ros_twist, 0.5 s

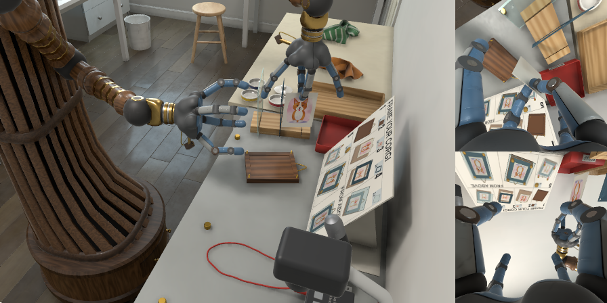R 645 -155 225, 99 13 -2, -8 70 71, 160, tips 0 -90 179, 89 0 179, 0 89 179, -89 0 179. L 805 37 212, 0 0 -100, -24 97 0, 0, tips 0 8 178, 116 0 177, 0 -8 178, -119 0 176. Base. Camera 772 -1023 822, -14 76 -63, 98 20 2

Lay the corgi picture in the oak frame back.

right_twist: {linear: {x: 0.000, y: -0.001, z: 0.000}, angular: {x: 0.00, y: 0.00, z: 0.00}}
right_gripper: {position: 0.160}
right_thumb: {thumb_x: 0.000, thumb_y: 0.000, thumb_z: 0.000}
right_index: {index_x: 0.000, index_y: 0.000, index_z: 0.000}
right_middle: {middle_x: 0.000, middle_y: 0.000, middle_z: 0.000}
right_ring: {ring_x: 0.000, ring_y: 0.000, ring_z: 0.000}
left_twist: {linear: {x: -0.019, y: -0.101, z: 0.015}, angular: {x: 0.00, y: 0.01, z: -1.26}}
left_gripper: {position: 0.000}
left_thumb: {thumb_x: 0.000, thumb_y: 0.000, thumb_z: 0.000}
left_index: {index_x: 0.000, index_y: 0.000, index_z: 0.000}
left_middle: {middle_x: 0.000, middle_y: 0.000, middle_z: 0.000}
left_ring: {ring_x: 0.000, ring_y: 0.000, ring_z: 0.000}
cmd_vel: {linear: {x: 0.000, y: 0.000}, angular: {z: 0.000}}
